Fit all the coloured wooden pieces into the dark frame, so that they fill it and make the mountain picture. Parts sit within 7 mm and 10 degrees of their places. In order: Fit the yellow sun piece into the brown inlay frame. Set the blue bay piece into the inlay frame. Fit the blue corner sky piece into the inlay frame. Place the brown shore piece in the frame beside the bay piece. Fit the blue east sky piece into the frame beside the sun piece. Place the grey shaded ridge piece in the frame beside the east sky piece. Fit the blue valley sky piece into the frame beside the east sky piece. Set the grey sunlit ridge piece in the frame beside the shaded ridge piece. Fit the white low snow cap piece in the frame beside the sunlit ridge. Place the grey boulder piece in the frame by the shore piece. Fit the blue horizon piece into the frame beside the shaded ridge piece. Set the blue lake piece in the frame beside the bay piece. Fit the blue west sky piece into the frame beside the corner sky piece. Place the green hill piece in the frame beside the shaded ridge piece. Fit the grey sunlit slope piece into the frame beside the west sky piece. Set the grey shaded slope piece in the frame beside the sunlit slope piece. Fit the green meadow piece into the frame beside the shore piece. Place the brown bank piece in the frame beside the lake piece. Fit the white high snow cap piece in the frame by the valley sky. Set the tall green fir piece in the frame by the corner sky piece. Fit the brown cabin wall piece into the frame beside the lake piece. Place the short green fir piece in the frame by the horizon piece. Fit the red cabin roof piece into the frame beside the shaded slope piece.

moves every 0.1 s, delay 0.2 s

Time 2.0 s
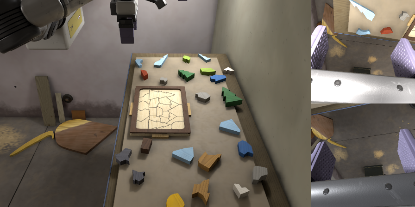C538 R481588446500600500498500400094e420559393 L529586543500600500498500400094e488553612

hold
B505500495
B516500483
B531500467
B546501452
B556503442
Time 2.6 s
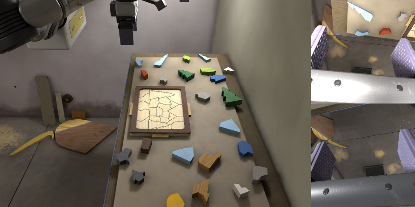C538 R481588443500600500495500400094e420559393 L533586539500600500495500400094e492553610

B559505439
B556507441
B548509449
B535508461
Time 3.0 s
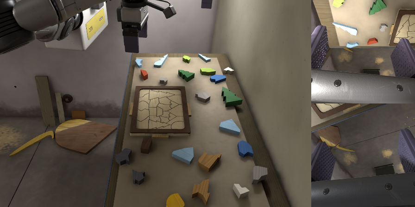C538 R489588428500600500476500403094e418559390 L557586512500600500476500403094e531553589

B520505477
hold
hold
hold
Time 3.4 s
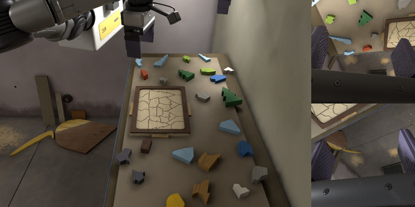C538 R491588422500600500469500405094e417559390 L566586501500600500469500405094e545553580

hold
hold
hold
hold
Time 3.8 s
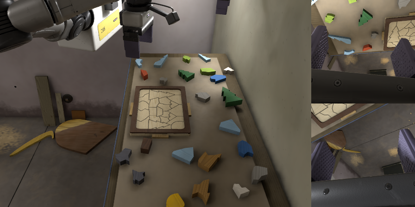C538 R490588423500600500469500405094e417559390 L564586502500600500469500405094e545553580

R501503496500501500461 L497503502500502500460
R503508490500503500500e500509497 L493508505500506500460
R506517479500507500500e500517495 L484518512500513500460
R509526468500510500500 L476527519500520500460
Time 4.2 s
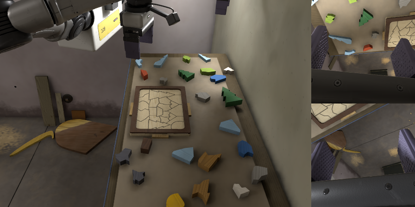C538 R490589422500600500468500405094e417559390 L564587502500600500467500406094e545553581

R511534458500513500500 L468535525500527500460
R513538453500514500500 L464539527500530500460
R514540450500515500500 L463541528500531501500
R514542450499515500500e505519496 L463542528500531501500e504521528
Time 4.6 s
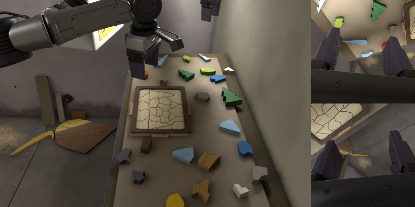C538 R495602405500600501452501413061e416569388 L551601512501600500435500424054e548561594

R514548450499515500500e507520496 L463549528501531501500e503523525
R514555451499515500500e512516497 L463556528501531500500
R514558451499516499500e517511498 L463560528500531500500
R514558450499516499500e522507499 L462560528500531501500
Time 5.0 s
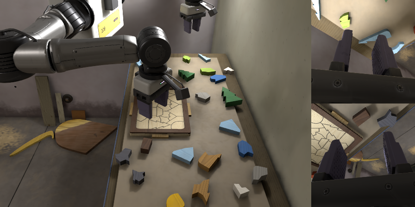C538 R500619387499600501436500423055e418574386 L538618523500600500411500455032e549568602

R514553449500515499500e528511499 L462554529500531501500
R515545450500515499500e533513500 L463545528500531500500
R514532454499514499500 L467531526500528500500
R513520461499512500500 L471520522500525500500
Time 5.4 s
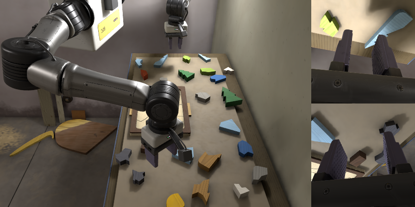C538 R505642366500600501420500439055e427579386 L522642535500600500400500499032e550582610

R509509472499509500500 L480509515500517500500
R506503484499505499500 L488504509501510501500
R503500493499502499500 L495501504501504501500
hold
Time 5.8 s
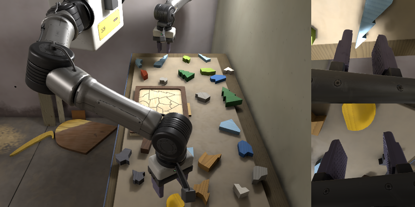C538 R509650351499600500412500453055e439582387 L511650543500600499404501530032e550588613

R501500500 L500500500500500500500
hold
hold
R502506497500501500500
R503513494
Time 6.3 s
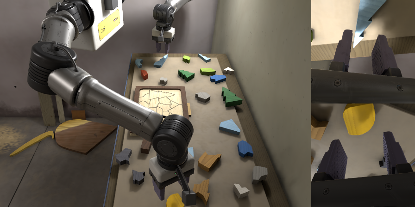C538 R510650350500600500412500453055e440582387 L510650543500600500405500532032e550588613

R504517493501502500500
R504516494
R503514496500501500500
R501512498
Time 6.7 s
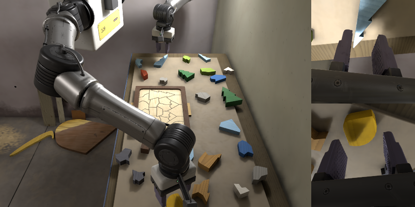C538 R511655348500600501410500455055e443585388 L510650543500600500405500532032e550588613

R499509500
R500505500
R500502500
R500501500
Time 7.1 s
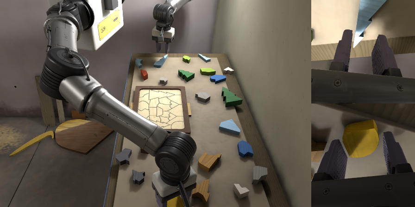C538 R512659347500600501410500456055e446587388 L510650543500600500405500532032e550588613

R500500500500500500483
hold
R500500500
hold
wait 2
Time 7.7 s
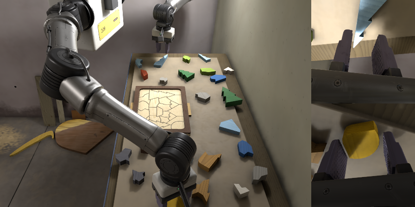C538 R512660347500600501410500456053e446588388 L510650543500600500405500532032e550588613

hold
hold
R500496500
R500491500
R500484500
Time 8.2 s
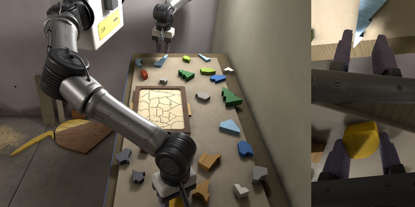C538 R512660347500600501410500456044e446588388 L511650543500600500405500532032e550588613

R500478500
R500475505500501500500
R501476512500503500500
R503481526500505500500e488487498
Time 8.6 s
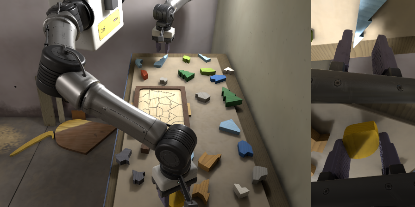C538 R512652348500600500410500456044e444585388 L511650543500600500405500532032e550588613

R505486539500507500500e487488498
R506492552500509500500e486489499
R506496559501510500500e488495499
R506499562501511500500e492501499
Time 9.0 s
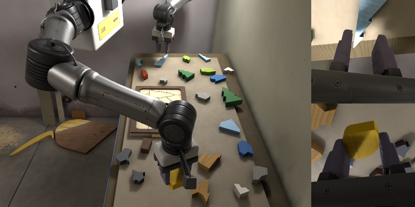C538 R513645360500600500407500463044e439580387 L510650543500600500405500532032e550588613

R506499562501511500500e498503499
R507500562501511500500e506498501
R507500562501511500500 L500500500
R507501562500511500500
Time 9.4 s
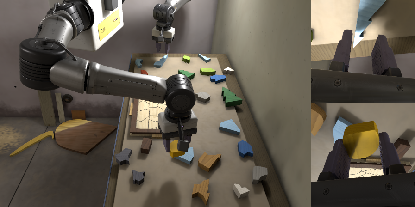C538 R516644386500600500402500478044e436579387 L510650543500600500405500532032e550588613

R507502562500511500500
R506506556501510500500
R505508548501508500500e523497506
R503511533501506500500e518498505
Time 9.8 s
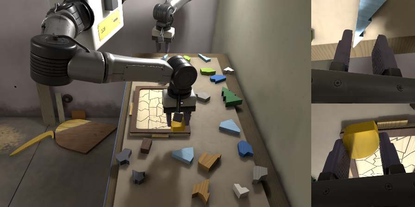C538 R519645414500600500400500496044e444577389 L510650543500600500405500532032e550588613

R502513519
R501515507
R500515502500501500500
R500511499
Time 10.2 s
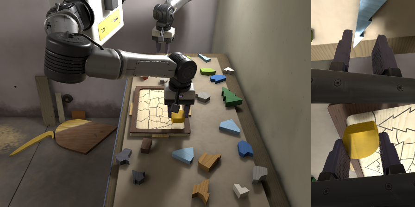C538 R520650423500600500400500501044e449577390 L510650543500600500405500532032e550588613

R500507499
hold
R500501500
hold
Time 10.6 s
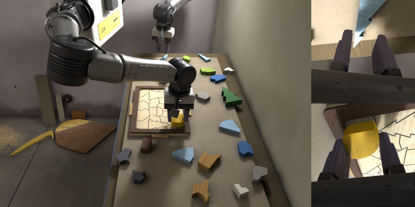C538 R520654423500600500400500502044e451579390 L510650543500600500405500532032e550588613

hold
R500500500
R500501500
R500503500
R500504500
R500504500
R500504500
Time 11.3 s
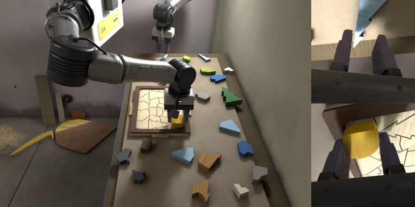C538 R520655423500600500400500502044e451580390 L510650543500600500405500532032e550588613

R501504499
R501503498499500500510
R501502499499500500505
hold
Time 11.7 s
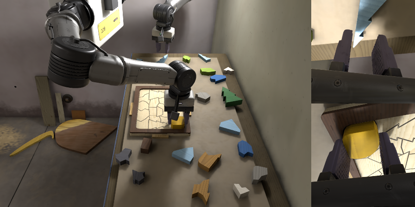C538 R520656423500600500400500502044e451580390 L510650543500600500405500532032e550588613

hold
hold
hold
hold
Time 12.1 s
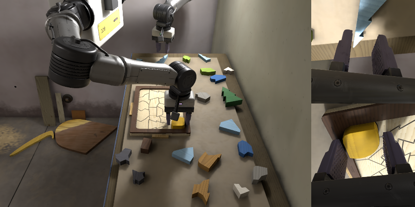C538 R520657423500600500400500502050e452580390 L510650543500600500405500532032e550588613

hold
R500496500
R500493500
R500487500
R501484499
R505483497500501500500
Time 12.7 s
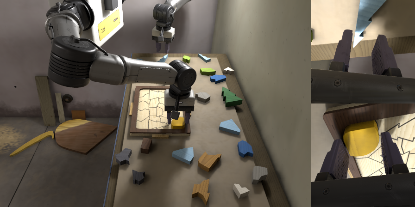C538 R520655423500600499400500502049e451580390 L510650543500600500405500532032e550588613

R512486494
R527491489501502500500e518494507
R542495482501502500500e530495512
R554500476500503500500
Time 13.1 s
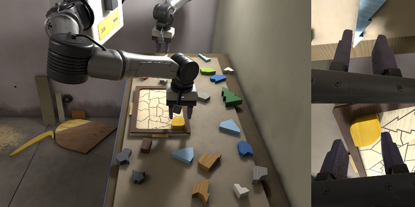C538 R522649422500600499400500503049e451578390 L510650543500600500405500532032e550588613

R561503473500503500500
R563506472500504500500
R561506473
R554505476499503499500
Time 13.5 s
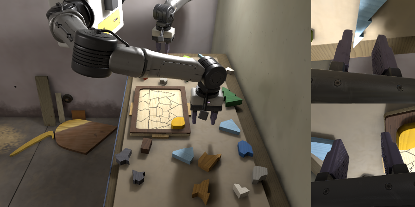C538 R543648412500600501400500507049e467578397 L510650543500600500405500532032e550588613

R547504479499503499500
R536503484
R523503490500501500500
R511502495
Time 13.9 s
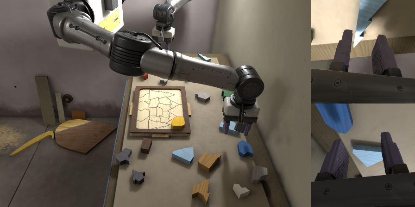C538 R566650402500600501401500511049e487586411 L510650543500600500405500532032e550588613

hold
hold
hold
R500505499
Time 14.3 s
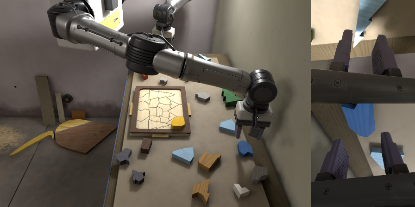C538 R572651400500600501401500512049e494590419 L510650543500600500405500532032e550588613

R500511498
R500514498499501500500
R499513498
R499512499
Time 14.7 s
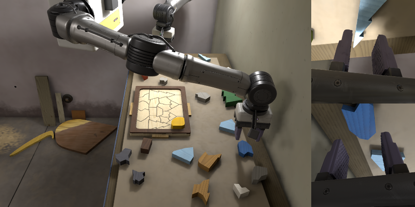C538 R572653399500600501401500512049e494591419 L510650543500600500405500532032e550588613

R500512499
R500511500
R500508500
R500505500
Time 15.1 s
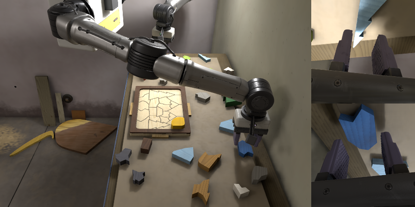C538 R572658399500600500401500513049e495594420 L510650543500600500405500532032e550588613

hold
hold
R500500500500500500484
hold
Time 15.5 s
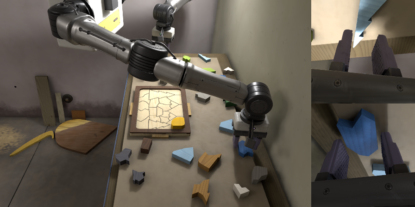C538 R572661399500600500401500513049e495596421 L510650543500600500405500532032e550588613

hold
hold
hold
hold
hold
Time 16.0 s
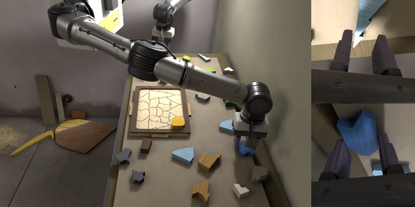C538 R572661399500600500401500513039e495596421 L510650543500600500405500532032e550588613

hold
R500500500500500500493
R500500500500500500504
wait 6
R500497500
R500492500
R500483500
R500477500 L500500500
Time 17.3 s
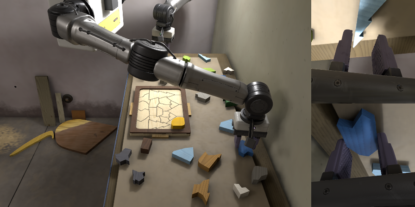C538 R572660399500600500401500513039e495596420 L510650543500600500405500532032e550588613

R496474502
R490476506
R479482514500499500500e474473474
R468488521
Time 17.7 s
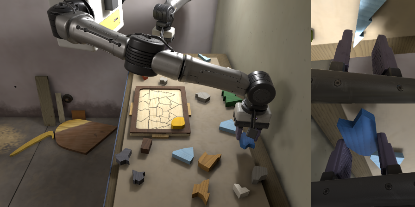C538 R571651399500600500401500513039e493590417 L511650543500600500405500532032e550588613

R457492528501498501500
R450495533501498501500
R445498537501498500500
R443499538501498500500
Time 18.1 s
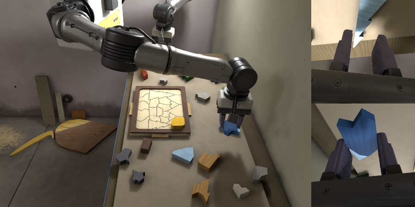C538 R554645411500600499401500511039e475578402 L510650543500600500405500532032e550588614

R442500539501498501500e464490482
R443501539500498501500
R443500539500498501500
R442501538501498501500
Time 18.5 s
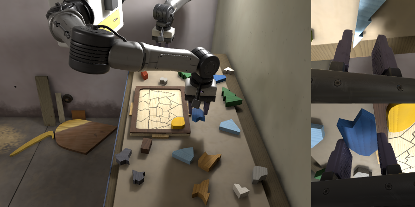C538 R533645425501600500400501508039e463575396 L510650543500600500405500532032e550588613

R442501538501498501500e475500491
R442502538500497500500e479500493
R447504536e487501496
R452506532500498501500e493504497
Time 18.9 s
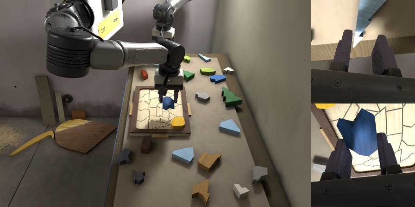C538 R509645441501600500400501505039e451574391 L510650543500600500405500532032e550588613

R464510524e499506499
R478513515501499501500e502508500
R490515508e504509500
R497515503e505507500
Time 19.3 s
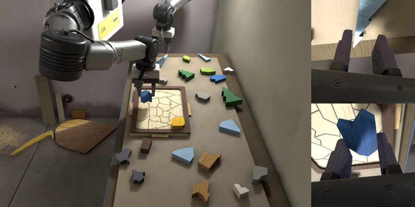C538 R491649453500600500400500502039e447576390 L510650543500600500405500532032e550589613

R500514500e505505501
R500509500
R500504500
R500501500
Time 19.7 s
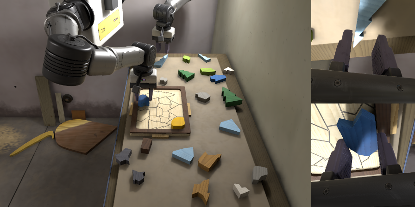C538 R490655454500600500400500502039e449579390 L510650543500600500405500532032e550588613

hold
hold
L500508499
R500501500499501499500 L499515498
R500503500 L498519497
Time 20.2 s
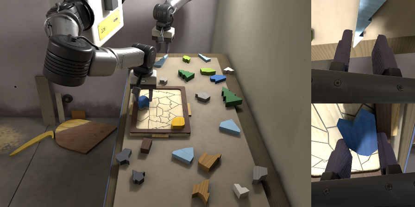C538 R490655454500600500400500502039e449579390 L510650543500600500405500532032e550588613

R500504500 L499519498
R500505500 L500516499
R500505500e499509499 L500513500
R499504501e497510497 L500509500
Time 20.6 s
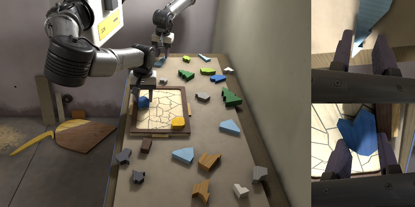C538 R490656454501600499400501503039e450579390 L510657542500600500405500532032e550594612

R498502501e497508498 L500506500
R499501500e498504499
hold
R500500500
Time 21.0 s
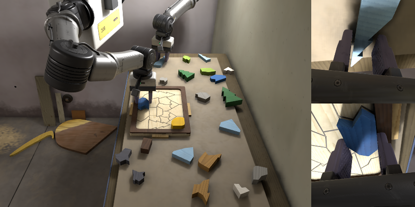C538 R490658454501600499400501503039e449583389 L510661542500600500405500532032e550597611

R500500500500500500510 L500500500500500499484
R500500500500500500505
hold
hold
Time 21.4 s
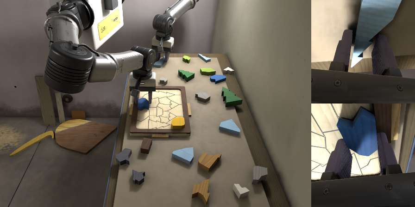C538 R490658454501600499400501503039e449583389 L510661542500600500405500532032e550597611

hold
hold
hold
hold
hold
